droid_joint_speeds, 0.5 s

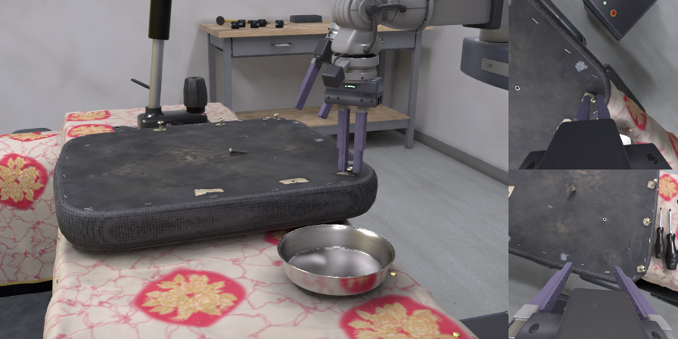R joints -12 21 26 0 -62 0, 596 -55 117, 46 10 -88, 21 -98 0, 80. L joints 6 89 101 0 -90 -137, 638 228 89, 0 0 -100, -75 66 0, 12. Torso joints 698. Camera 1019 1029 378, -25 -91 -32, -96 27 -1

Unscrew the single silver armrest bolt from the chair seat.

[0.00, 0.000, 0.000, 0.00, 0.00, 0.00, 0.00, 0.00, 0.002, 0.001, 0.01, -0.01, 2.09, 0.88, 0.000]
